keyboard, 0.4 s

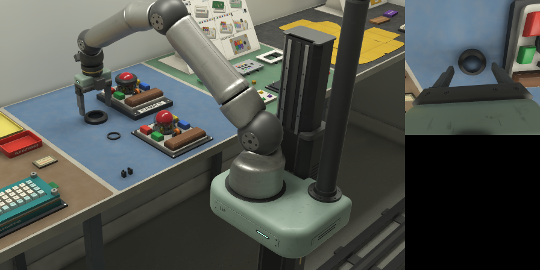R -323 838 1609, 0 100 0, 71 0 70, 90. Base. Camera 883, 2 50 87, 100 -3 0

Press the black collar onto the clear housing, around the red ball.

> a1 f5
